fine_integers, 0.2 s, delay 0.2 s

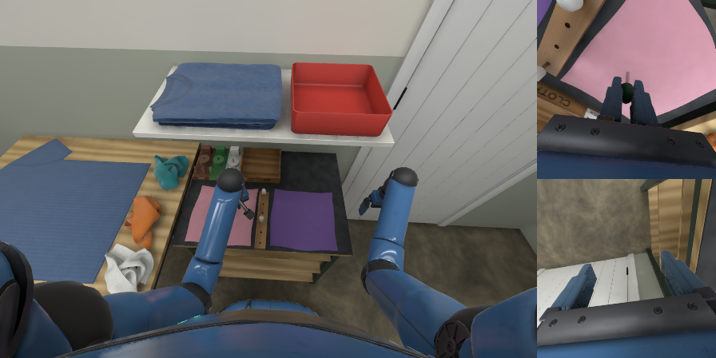R 516 -396 23, 0 0 -100, 0 100 0, 94. L 479 149 82, 16 11 -98, -54 84 0, 17. Head 3 54. Camera 103 4 794, 58 3 -81, 5 -100 0
51591,-39644,2287,1,-31416,0,9400,47852,14926,8218,-8348,28342,822,1697,511,9500

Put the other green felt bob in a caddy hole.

51586,-39658,2272,-18,-31410,-1,9400,54772,18827,8074,-11320,27265,1182,1223,534,9492
